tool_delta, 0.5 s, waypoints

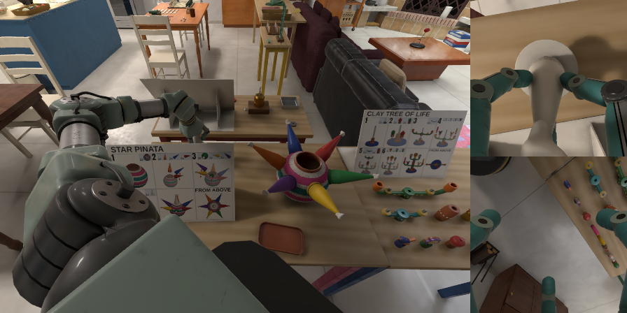R 536 256 195, 0 100 -1, 92 1 39, 110, tips 0 -63 147, 55 31 147, -54 31 147. L -165 590 645, 6 95 31, 93 -16 32, 33, tips 0 22 146, 23 -14 146, -21 -12 146. Base. Head 43 47. Camera 720, 0 73 68, 100 0 0

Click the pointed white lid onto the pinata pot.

R500500500500500500501t500499500i500500500m500500500 L454661362482478530485t500481491i477515487m524513486
